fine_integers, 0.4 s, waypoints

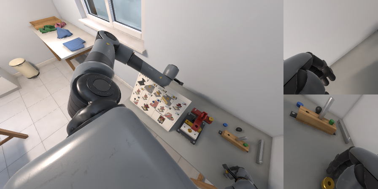R 464 -326 802, 0 0 -100, 93 -37 0, 43, tips 16 17 124, 26 76 125, 6 77 125, -13 41 67. L 576 321 975, -7 18 -98, -94 -34 1, 35, tips 16 -21 124, 26 -72 125, 6 -73 125, -13 -40 67. Base. Head 50 55. Camera 96 55 1534, 37 44 -82, 77 -64 0
46424,-32641,80232,25996,17594,46,4337,1645,1664,12359,2619,7607,12491,560,7695,12493,-1313,4054,6696,57598,32077,97542,-24786,17370,2429,3452,1648,-2146,12365,2585,-7241,12458,560,-7256,12470,-1311,-4030,6687,0,0,0,8773,9593

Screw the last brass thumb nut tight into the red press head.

46457,-32652,79835,25990,17592,62,3261,1737,2572,12262,2567,7038,12391,560,7125,12292,-1314,4054,6601,57607,32086,97546,-24786,17369,2429,3441,1660,-2157,12367,2621,-7225,12458,560,-7291,12497,-1313,-4030,6698,2,-1,2,8768,9593
